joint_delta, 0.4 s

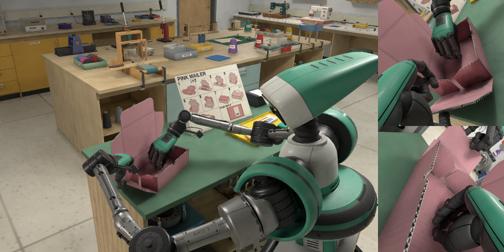R joints 72 24 -51 70 90 -69 -62, 616 -24 18, 18 16 -97, 0 99 17, 2, tips 15 39 123, 21 56 126, 4 57 125, -12 57 122, -28 59 110. L joints 71 53 -50 86 109 -64 -49, 588 183 84, 12 -27 -95, -35 89 -30, 24, tips 16 -19 106, 17 -74 106, 6 -43 73, -10 -40 65, -21 -40 58. Torso joints 195. Base. Camera -132 835 734, 52 -74 -43, -82 -58 0

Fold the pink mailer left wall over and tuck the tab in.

R491497497484500502486523t502476504i499501499m500499499r500500500 L543449491458498436482482t502486498i501511498m500500496r500500496l501499496 T499 B500500500
